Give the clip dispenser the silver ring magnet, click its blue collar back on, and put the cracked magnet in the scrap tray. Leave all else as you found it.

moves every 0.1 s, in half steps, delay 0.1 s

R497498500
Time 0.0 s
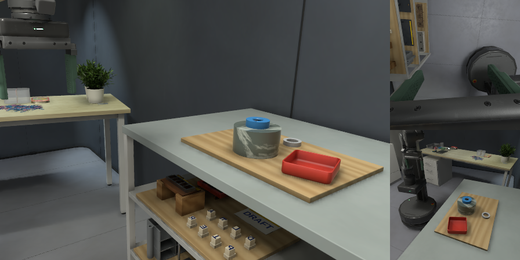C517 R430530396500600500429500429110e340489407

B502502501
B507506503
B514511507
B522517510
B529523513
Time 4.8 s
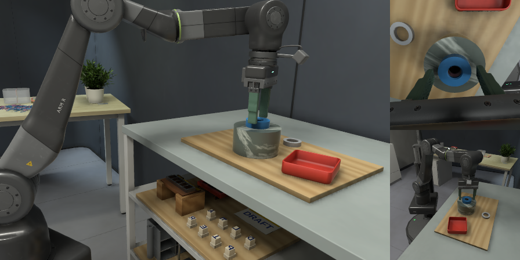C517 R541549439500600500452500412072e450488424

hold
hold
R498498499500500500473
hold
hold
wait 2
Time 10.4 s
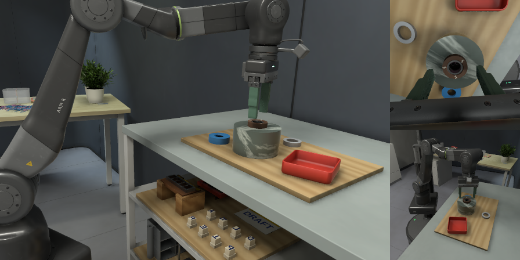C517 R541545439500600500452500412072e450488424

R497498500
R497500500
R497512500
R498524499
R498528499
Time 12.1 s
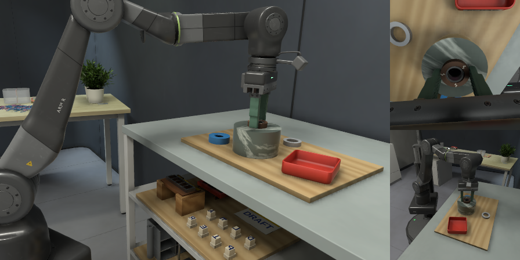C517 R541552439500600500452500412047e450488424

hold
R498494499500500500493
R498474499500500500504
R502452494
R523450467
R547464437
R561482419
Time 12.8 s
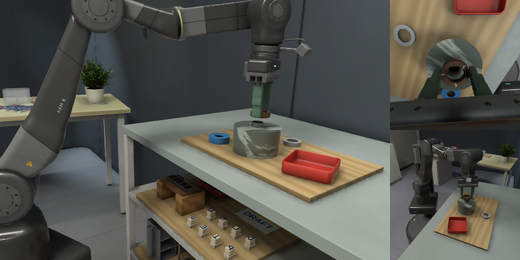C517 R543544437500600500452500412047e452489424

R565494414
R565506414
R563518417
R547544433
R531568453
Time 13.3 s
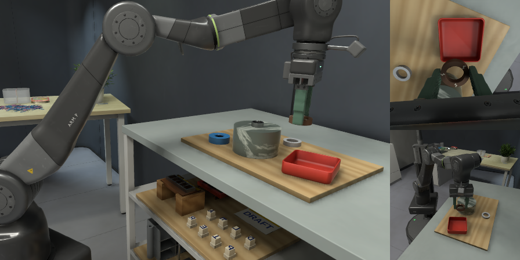C517 R561544414499600500452500412047e470500417

R516564477
R503548492
R498522499
R497504500
hold
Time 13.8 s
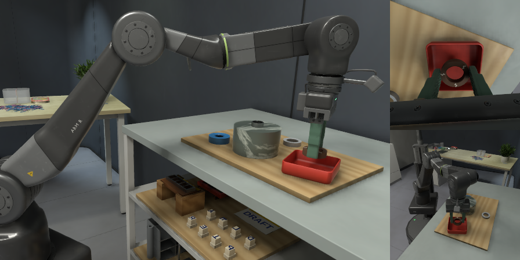C517 R566558408500600500452500412047e474503415

hold
R496512499
R494528501
R496532502
R497528500
R497522500
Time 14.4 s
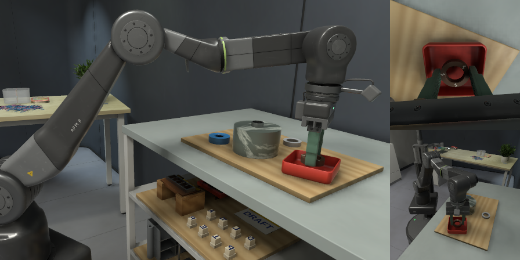C517 R565562408500600500452500412047e473503415

R497514500
R497506500
hold
hold
R498498499500500500514
hold
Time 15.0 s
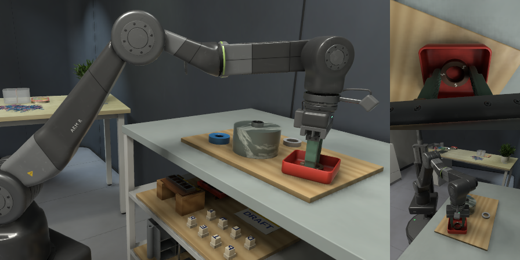C517 R565567408500600500452500412047e473503415

hold
hold
hold
hold
R496486499
R497462500
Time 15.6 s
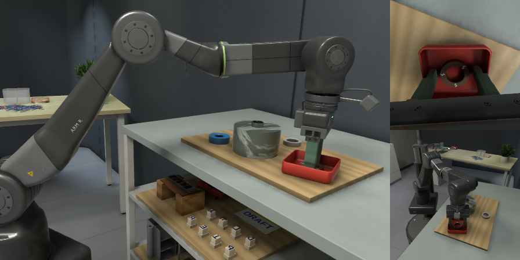C517 R565567408500600500452500412061e473503415

R499434502
R499410504
R499412524
R500438556
R503468584
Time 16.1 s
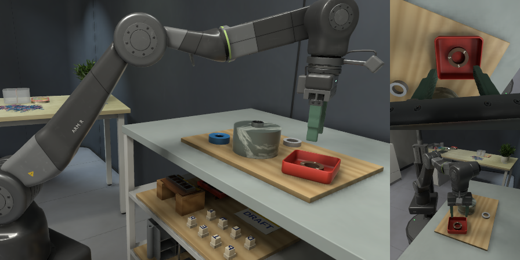C517 R566548412500600500452500412061e474504416

R505488601
R506496606
R504498608
R504500608501500498500
R501504582
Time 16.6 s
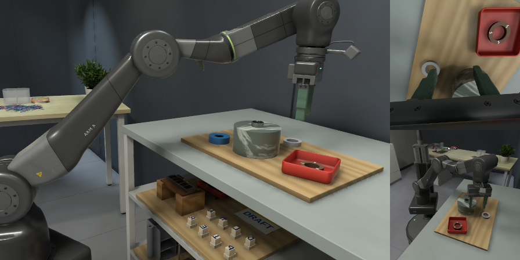C517 R568545440500600500452500412061e479511429

R499502537
hold
hold
hold
hold
R495494509501500498500
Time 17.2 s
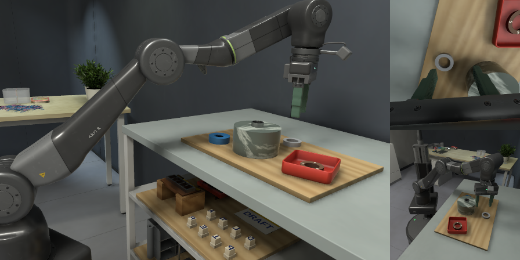C517 R568546448500600500452500412061e480515435

hold
R496494505
R498498499
hold
hold
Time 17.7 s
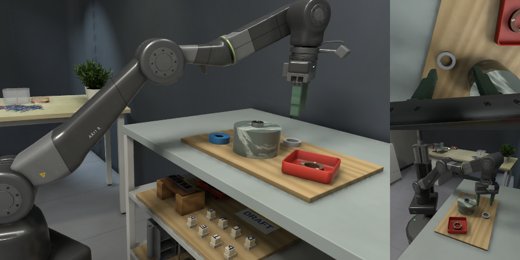C517 R568546449501600501452501412061e480515435

R498510506
R500524513
R498534509
R498538503
R496538499
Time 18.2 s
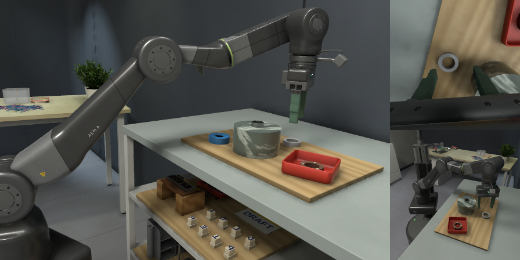C517 R568552451501600501452501412061e479514436

R497538500
R498534499
R498532499
R497518498
hold
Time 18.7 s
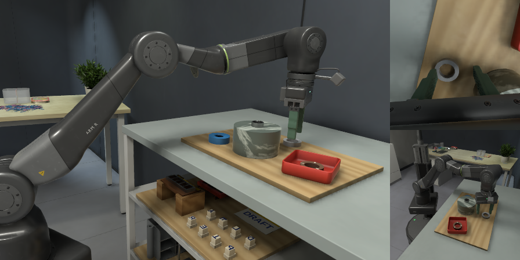C517 R568562451501600501452501412061e477511435

hold
hold
R497484500
R497470500
R497466500
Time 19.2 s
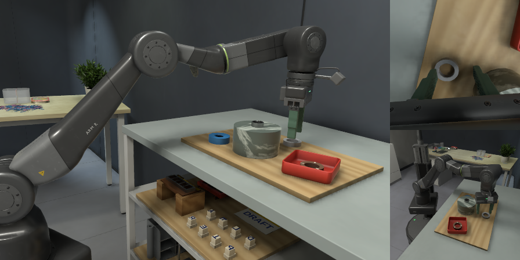C517 R568560451501600501452501412061e477511435

R497472500
R498484499
hold
hold
R496498499
hold
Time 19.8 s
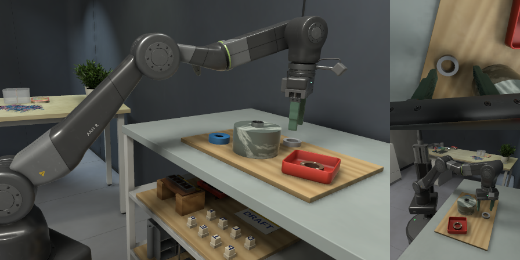C517 R569555451501600501452501412061e478512435

R497500500
R497512500
R498524499
R498526499
R498524499
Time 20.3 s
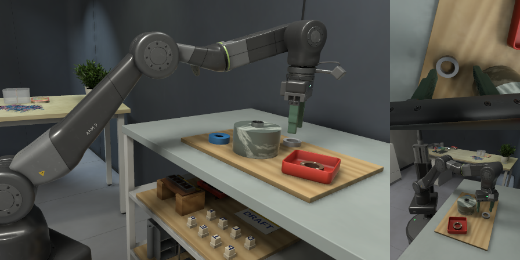C517 R568558451501600501452501412061e477511435

R496514499
hold
hold
hold
R498482499
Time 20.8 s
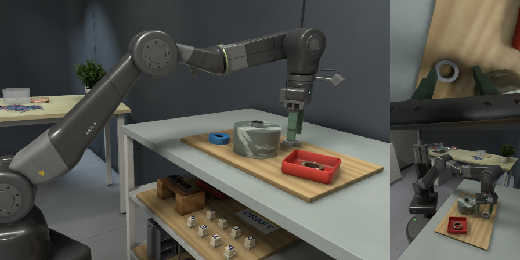C517 R568562451501600501452501412061e477511435

R498470499
R497468500
R497474500
R497482500
hold
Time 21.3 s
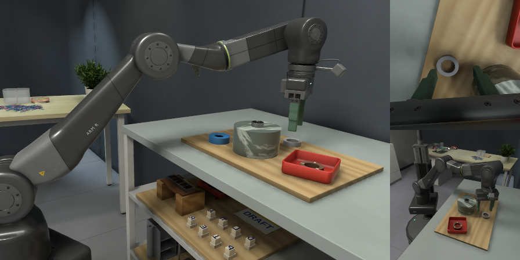C517 R568555451501600501452501412061e478512435

hold
hold
R500518510
R501536521497500500500
R501544521
R499540514
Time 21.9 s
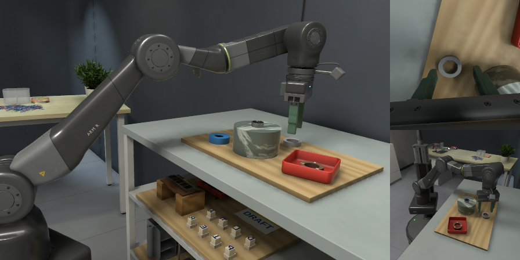C517 R569559453500600500452500412061e478513436

R499534504
R499530502
R497516500
hold
R497498498
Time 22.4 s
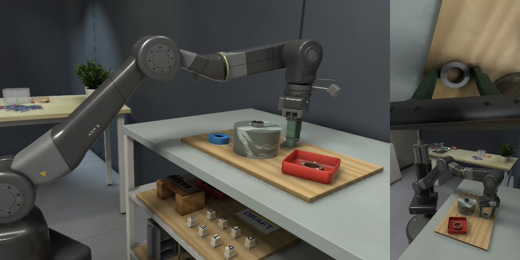C517 R569568455500600499452500412061e478513437

hold
R498498499500500500481
hold
hold
hold
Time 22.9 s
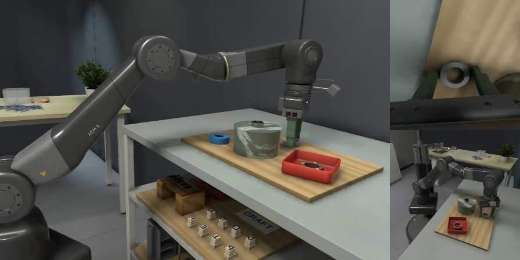C517 R569568455500600499452500412059e478513437

R496494499
R496474499
R496450499500500500493
R491424495501500498504
R483408489
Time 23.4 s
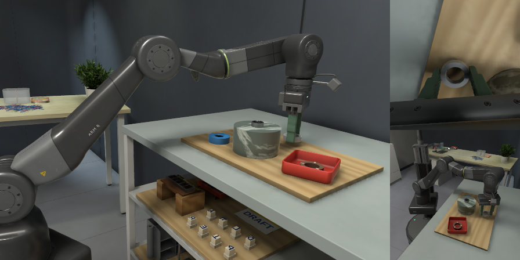C517 R569563455500600499452499412047e478513437

R465406480500500500500
R448420472
R430446460
R414472450
R413496449
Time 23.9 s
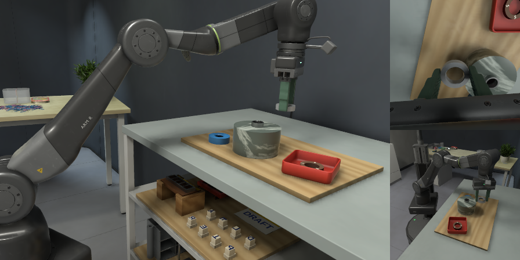C517 R558543449501600500452500412047e469502433

R421512455
R445526470
R471528485
R489518494
hold
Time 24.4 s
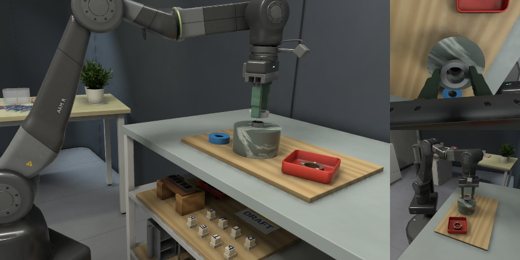C517 R541547440501600500452500412047e450488425

hold
hold
R498504499
R500512500
R500514500
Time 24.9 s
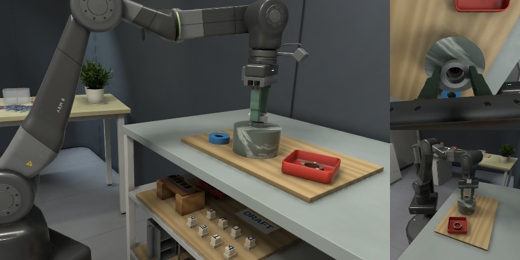C517 R541548439500600500452500412047e450488424

R498512499
R497512498
R498512499
R498506499
hold
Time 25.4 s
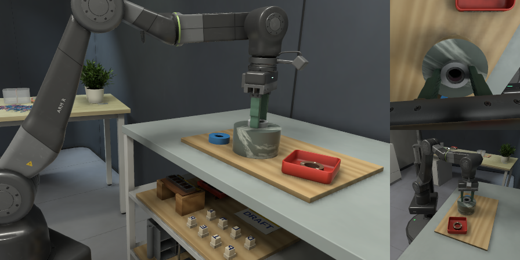C517 R542552439500600500452500412047e450488425

hold
R498498499500500500525
hold
hold
hold
R497496500
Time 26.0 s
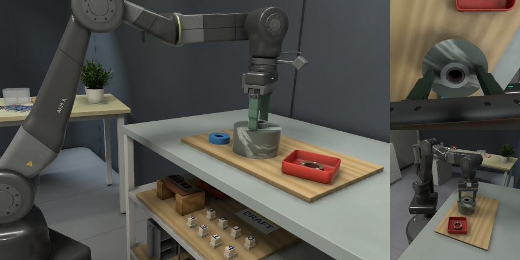C517 R542552439500600499452500412072e450488425

R497476500
R492458504
R465466526
R433488549
R419502561
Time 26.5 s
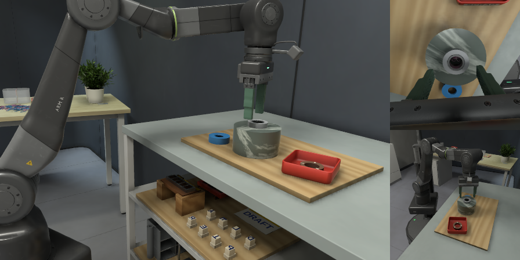C517 R537546443500600500452500412072e447487425

R419514561
R435538551
R453558534
R475558519
R491542505
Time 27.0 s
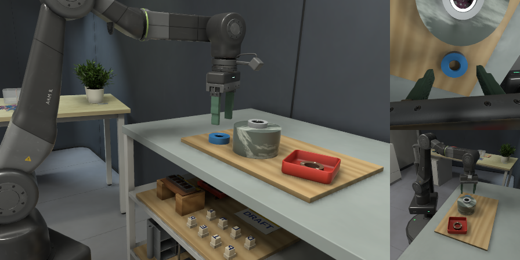C517 R520556457500600499452499412072e434482426

R498524499
hold
hold
hold
R498514499
R498530499
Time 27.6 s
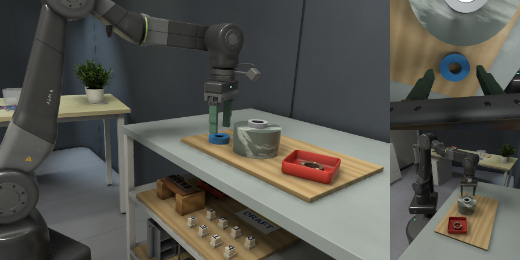C517 R520561457500600499452500412072e434482426

R498536499
R498530499
R498518499
hold
hold
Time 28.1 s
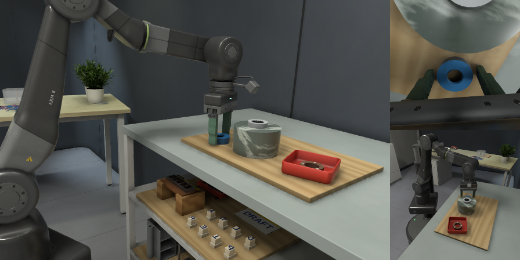C517 R520568457500600499452500412072e436483427

hold
R498498499500500500473
hold
hold
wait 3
R498488499
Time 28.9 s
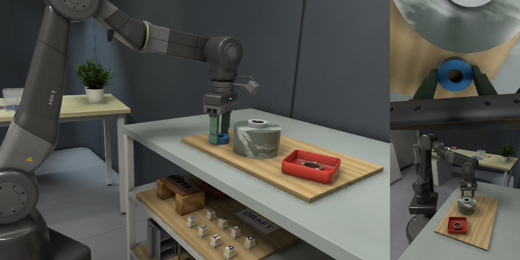C517 R520568457500600499452500412057e436483427

R498470499
R500446497
R505426494
R514416486
R527416475
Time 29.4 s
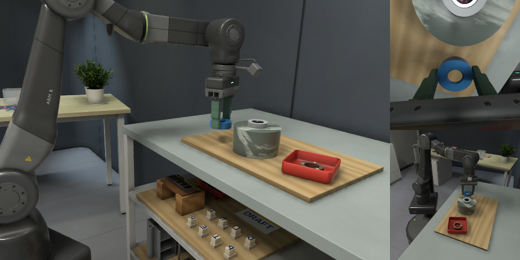C517 R521555456500600499452500412057e434482426

R542434462
R560460450
R566486445
R565502447
R550512456
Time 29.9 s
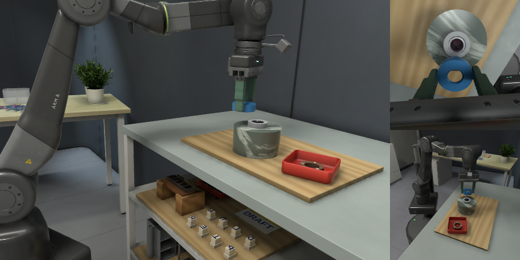C517 R535543445500600500452500412057e443485425

R529518472
R513516487
hold
hold
R498498499
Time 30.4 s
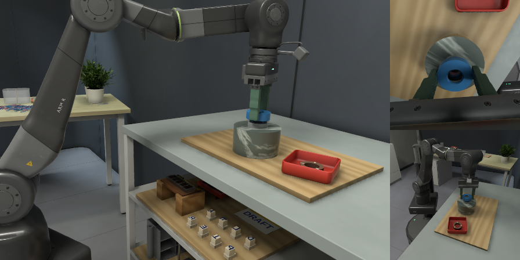C517 R541547439500600499452500412057e450488424

hold
R498502499
R497508500
R497512500
R498512499
R498512499
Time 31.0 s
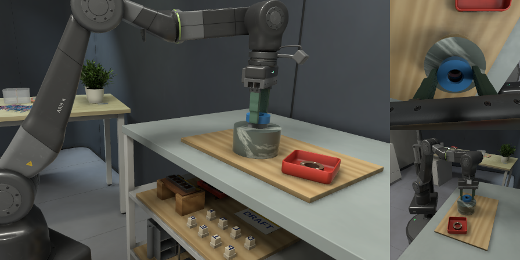C517 R541549439500600499452500412057e450488425

R498514499
R497516500
R497516500
R498520499
R498526499
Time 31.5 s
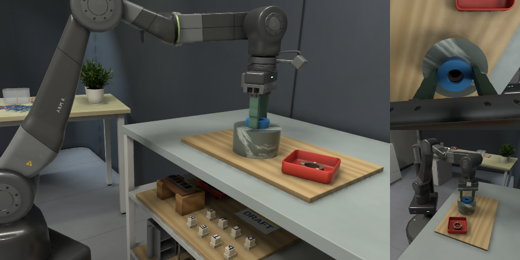C517 R541552439501600499452500412057e450488425

R498526499
hold
R498516499
R498502499
R498494499
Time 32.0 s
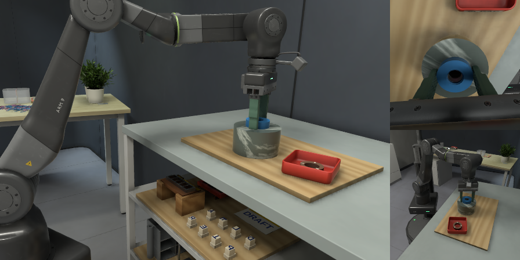C517 R541552439501600499452500412057e450488425

R498492499
R498490499
hold
hold
R498490499500500500533
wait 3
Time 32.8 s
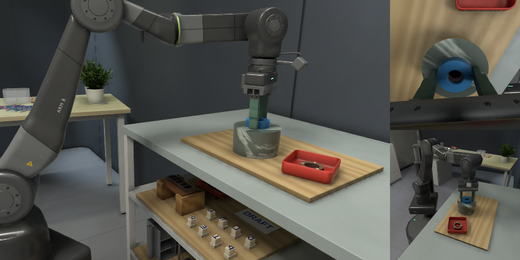C517 R541552439500600500452500412063e450488424

hold
hold
R498488499
R498470499
R494448501
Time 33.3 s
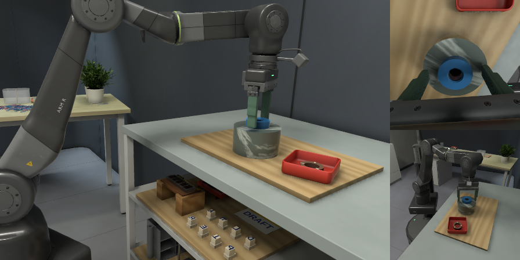C517 R542550439500600500452500412090e450488425

R488428503
R480420510
R472424513
R472438513
R477454510
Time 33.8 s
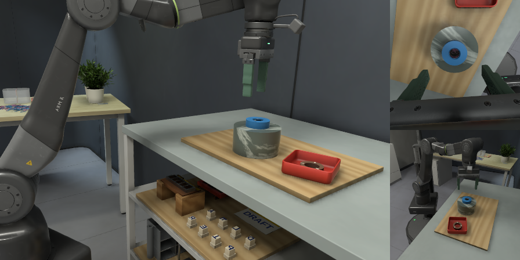C517 R538533441500600500452500412090e448487425

R485474506
R493488502
hold
hold
hold
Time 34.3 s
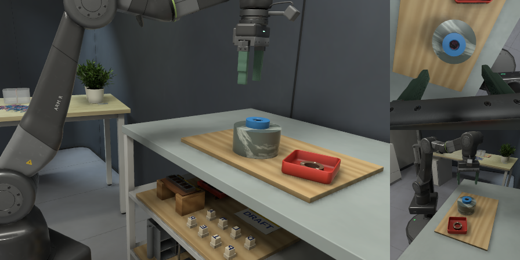C517 R535526443500600500452500412090e446486425

hold
hold
hold
hold
hold
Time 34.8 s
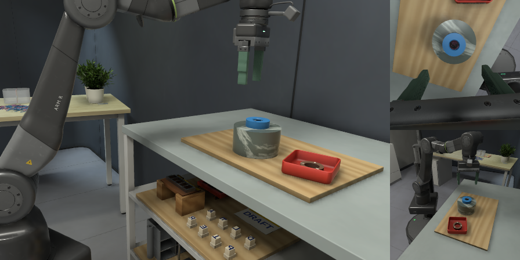C517 R535526443500600500452500412090e446486425

hold
hold
hold
hold
hold
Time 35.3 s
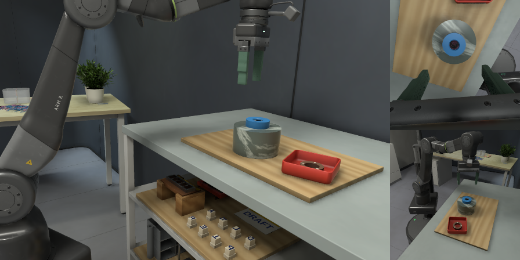C517 R535526443500600500452500412090e446486425

done
